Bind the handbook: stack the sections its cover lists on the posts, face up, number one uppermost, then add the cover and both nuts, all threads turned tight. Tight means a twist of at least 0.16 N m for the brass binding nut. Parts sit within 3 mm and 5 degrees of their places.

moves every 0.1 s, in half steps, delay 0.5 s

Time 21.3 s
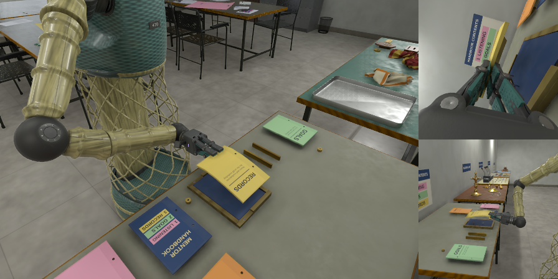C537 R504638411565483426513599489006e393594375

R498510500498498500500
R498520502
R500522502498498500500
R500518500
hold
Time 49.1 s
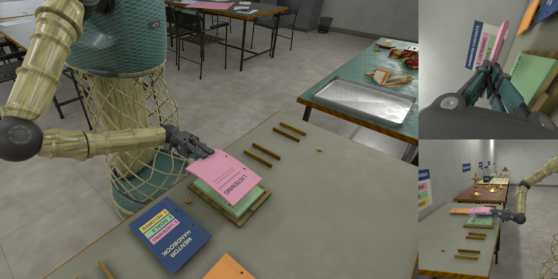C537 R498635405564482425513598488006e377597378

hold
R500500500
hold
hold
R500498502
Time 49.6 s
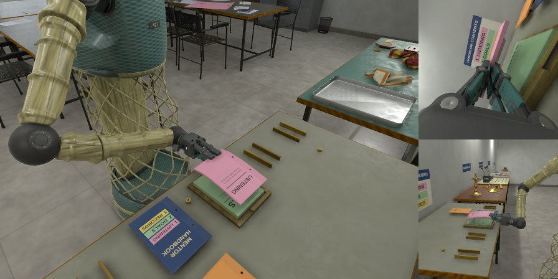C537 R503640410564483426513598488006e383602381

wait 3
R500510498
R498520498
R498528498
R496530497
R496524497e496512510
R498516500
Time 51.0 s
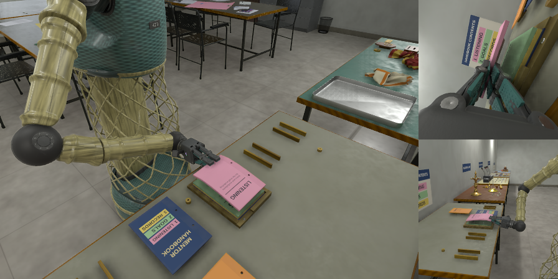C537 R502647409564482426513598488006e383604382

R502504500
R502506500
R502506500
R500506500
R500504502
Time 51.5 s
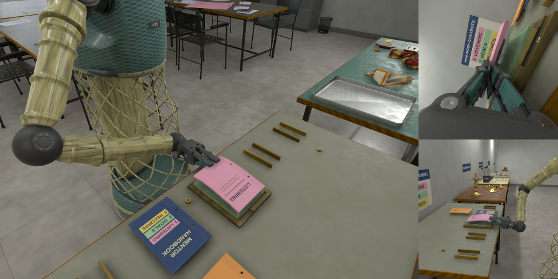C537 R502648409564482426513598488006e383605382

R498502502502500502500
R500500502
R502498500
R502500498502500502500
hold
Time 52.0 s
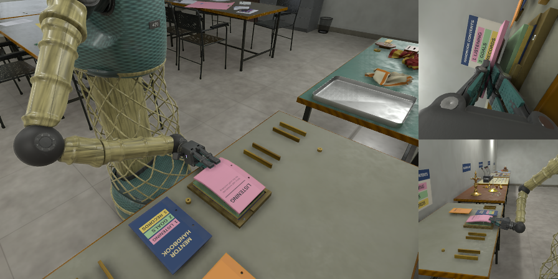C537 R502650409564482426513598488006e383605383

hold
R498500500504502503500
R500498502510500510500
R499496504514500515500
R499496504510500510500
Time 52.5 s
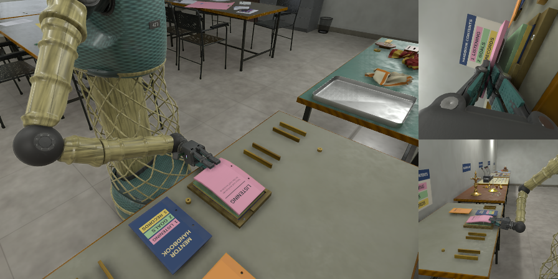C537 R503650409565485425511599490006e383605382

hold
hold
hold
R500500500500500502500
hold
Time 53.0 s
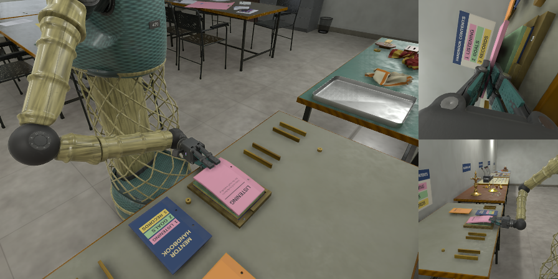C537 R502650409565495424504600497006e382603381

R500502500502500502500
R500502502502500502500
R502500502502500502500
R502500500502500502500
R502500498503500505500
R500500498503500505500
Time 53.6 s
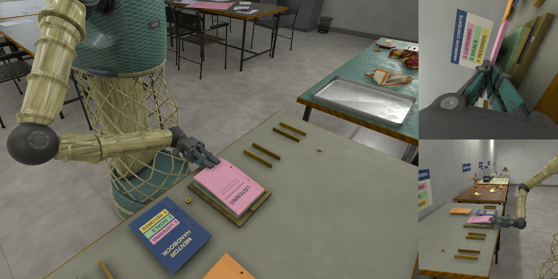C537 R502650409565497424502600498006e382602381

R500498498504500503500
R498498500504500503500
R498500502508500510500
R499500504512500514500e490492496
R502500502512500512500
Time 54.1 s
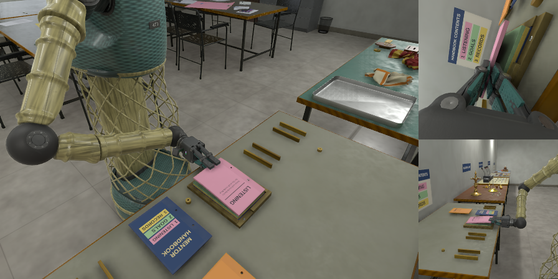C537 R502650409565501424500600501006e381602380

R502500500509500508500
hold
hold
hold
R500498500504500503509
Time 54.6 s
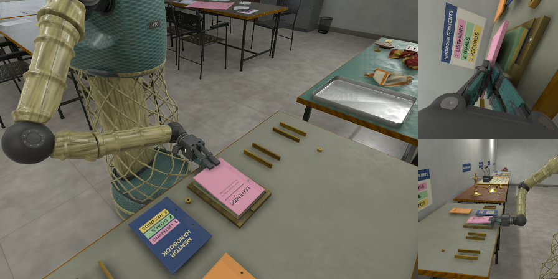C537 R502650409565510425493599507006e380600379

R500496502505500507512
R498492502508500512500
R493490503512500512500
R487494506514500513500
R480498509514500515500
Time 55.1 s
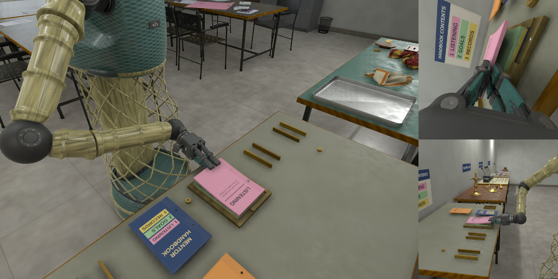C537 R502650409565515425489599511006e380599379

R476498508514500515500
R474498508514500513500
R476494508512500512500
R476488510508500510500e481488495
R474476510505500505500e476488496
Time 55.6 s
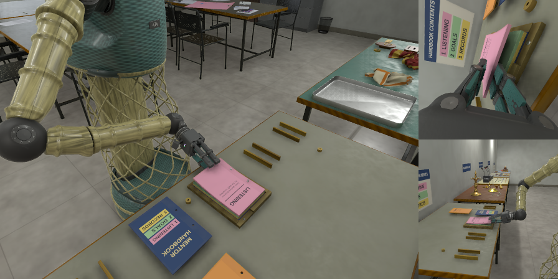C537 R501649410563528427480596520018e378595377

R467468504502500502509
R454470484
R441482465500498500514
R426494446502498498500
R420498435502498498500e397420494
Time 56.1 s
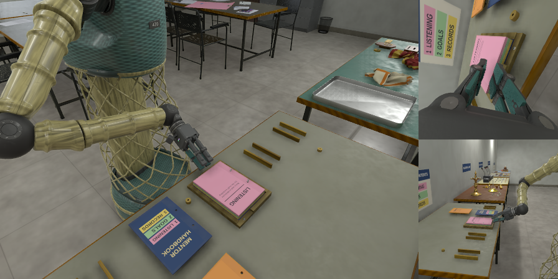C537 R493647412559544432469590531018e372590374

R415502428500498498500e392412499
R413502428500496498500e402406505
R413502428e407404508
R415500430500498500500e414408513
R418500433502498500500
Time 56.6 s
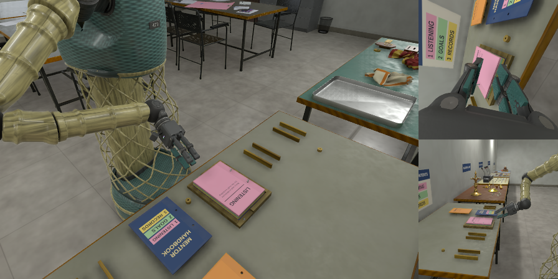C537 R480641406559544433468590531033e359578371

R424502438502498498500
R433502444500498498500
R441500453500498500500
R457500466500498500500
R473500479
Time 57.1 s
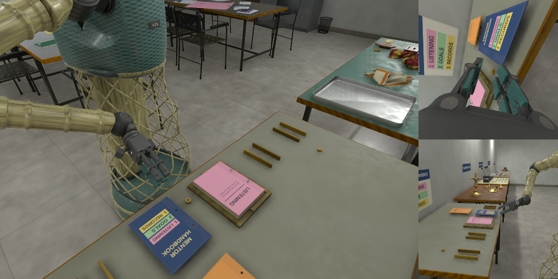C537 R455642384562544435468590531033e329549374

R490500490
hold
hold
hold
hold
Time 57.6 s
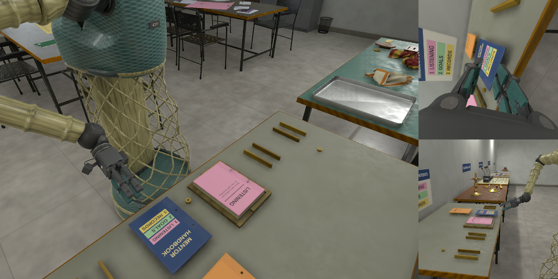C537 R441642372564544437469590531033e320537377

hold
R502498502
hold
R502498500
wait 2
R505512497495500493500
R509528494488498488500
R516542489481498482500
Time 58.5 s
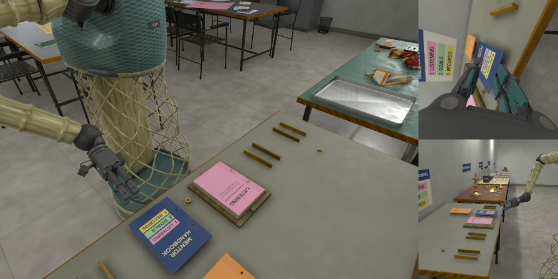C537 R439642371564544437469590531033e319536378

R519546485478498478500
R521538485483498481500
R521524485490500488500
R521506483495500495500
R522500481e504512501
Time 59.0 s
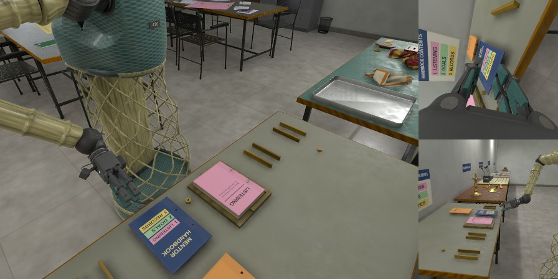C537 R441646370567536435474593525033e324543376

R520498481
R519500487500500500484
R513496494496500497500
R502494500495500495468
R496490501493500493500
